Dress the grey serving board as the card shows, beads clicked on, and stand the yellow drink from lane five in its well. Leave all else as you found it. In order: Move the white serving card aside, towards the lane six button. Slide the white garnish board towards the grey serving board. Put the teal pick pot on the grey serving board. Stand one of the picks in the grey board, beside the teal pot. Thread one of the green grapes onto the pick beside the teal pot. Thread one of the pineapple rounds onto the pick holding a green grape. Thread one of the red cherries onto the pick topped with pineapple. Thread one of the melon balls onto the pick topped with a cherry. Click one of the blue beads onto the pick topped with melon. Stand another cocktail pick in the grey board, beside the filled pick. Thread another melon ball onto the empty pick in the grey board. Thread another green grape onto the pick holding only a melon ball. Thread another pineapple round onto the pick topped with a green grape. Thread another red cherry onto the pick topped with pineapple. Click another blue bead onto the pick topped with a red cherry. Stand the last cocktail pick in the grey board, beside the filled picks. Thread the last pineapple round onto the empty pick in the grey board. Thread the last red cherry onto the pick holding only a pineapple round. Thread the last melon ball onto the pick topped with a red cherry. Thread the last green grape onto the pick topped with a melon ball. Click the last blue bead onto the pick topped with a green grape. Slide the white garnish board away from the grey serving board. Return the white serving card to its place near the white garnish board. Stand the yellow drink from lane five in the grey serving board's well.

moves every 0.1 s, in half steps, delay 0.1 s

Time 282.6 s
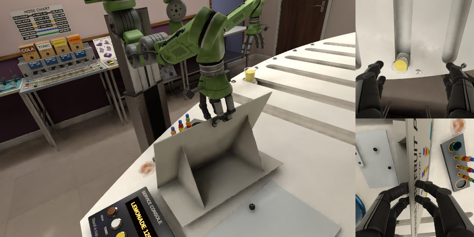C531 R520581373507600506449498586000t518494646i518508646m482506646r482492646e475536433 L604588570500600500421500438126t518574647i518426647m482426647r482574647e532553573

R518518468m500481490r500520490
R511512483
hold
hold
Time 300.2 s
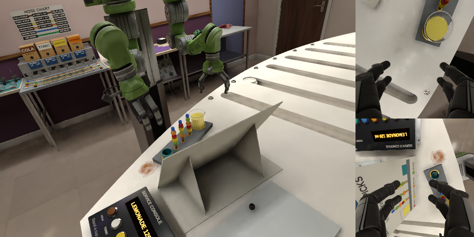C531 R467579382522598495451515586060t519462646i518538647m482538647r482462647e443551454 L530604477500600500406500534104t518560646i518440647m482440646r482559647e504562547

done
